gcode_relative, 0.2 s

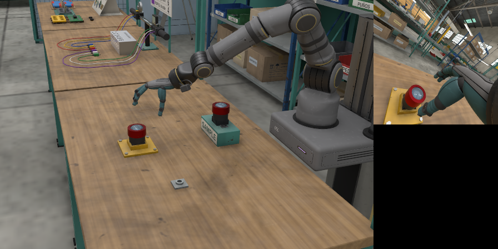R 608 -104 142, 33 -6 -94, 79 -53 31, 73, tips 13 -3 105, 20 82 105, 5 82 105. Base. Camera 887 1089 653, -29 -86 -42, -95 32 2

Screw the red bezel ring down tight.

M2
